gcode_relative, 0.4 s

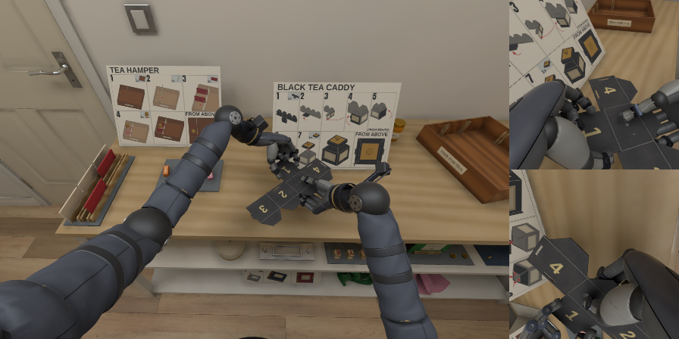R 563 -71 129, 66 73 -17, 3 -25 -97, 0, tips 17 42 123, 22 54 126, 5 51 125, -12 48 122, -28 49 110. L 592 -24 144, -38 -43 -82, -75 66 0, 37, tips 15 -11 124, 15 -82 126, 7 -44 74, -10 -40 65, -21 -39 59. Camera 129 11 640, 67 9 -74, 13 -99 0

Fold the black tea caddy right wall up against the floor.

T2 G91 G1 X-1.4 Y5.1 Z18.9 A-2.8 B0.7 C2.0 S31.1
T2 M100 (thumb) 0.1 -4.0 0.0
T2 M100 (index) 0.0 3.7 0.0
